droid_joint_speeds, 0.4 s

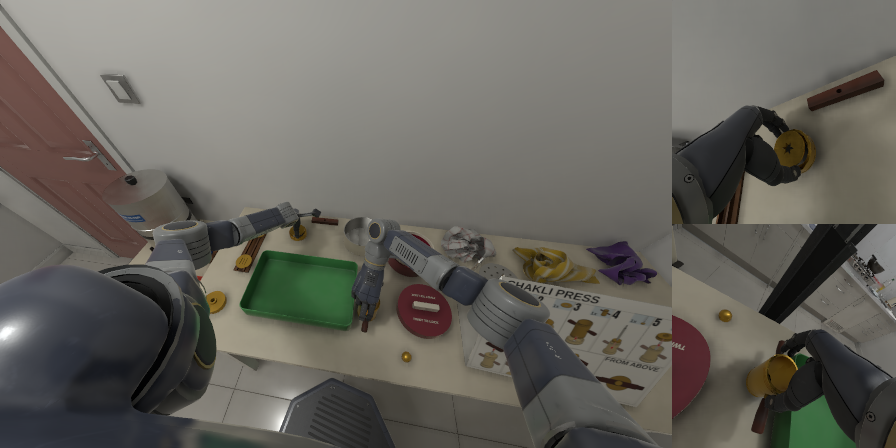R joints -7 59 -79 44 89 -99 -130, 395 26 90, 0 -1 -100, -100 1 0, 75, tips 15 2 125, 24 92 126, 7 91 125, -10 40 66, -21 39 59. L joints 46 61 -104 49 37 -38 67, 618 393 36, 1 -1 -100, -87 -50 0, 56, tips 15 -11 125, 24 -82 125, 6 -81 125, -10 -41 59, -21 -40 54. Torso joints 702. Base. Head 20 49. Camera 108 29 761, 62 23 -75, 35 -94 0

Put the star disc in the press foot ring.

[0.00, 0.00, 0.00, 0.00, 0.00, 0.00, 0.00, 0.22, 0.000, 0.000, 0.000, 0.000, 0.000, 0.000, 0.000, 0.000, 0.000, 0.000, 0.000, 0.000, 0.000, 0.000, 0.000, 0.00, 0.00, 0.00, 0.00, 0.00, 0.00, 0.00, 0.32, 0.000, 0.019, 0.000, 0.000, -0.018, 0.000, 0.000, -0.018, 0.000, 0.000, 0.000, 0.000, 0.000, 0.000, 0.000, 0.000, 0.000, 0.000, 0.000, 0.00, 0.00]
